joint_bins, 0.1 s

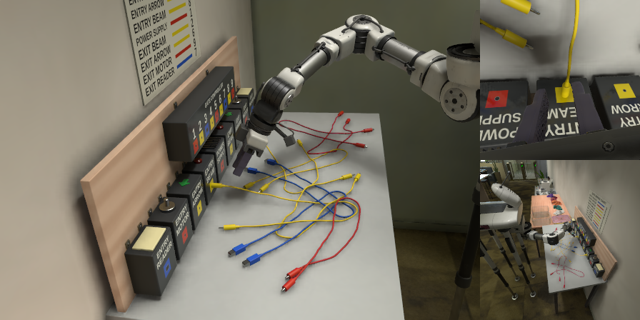R joints 50 106 -97 115 76 -59 57, 790 86 92, 48 14 -87, -27 96 0, 28. Torso joints 633. Base. Camera 515 1052 643, 24 -85 -47, -97 -23 -8

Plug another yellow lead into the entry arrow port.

139 125 130 131 142 135 90 65 127 128 128 128
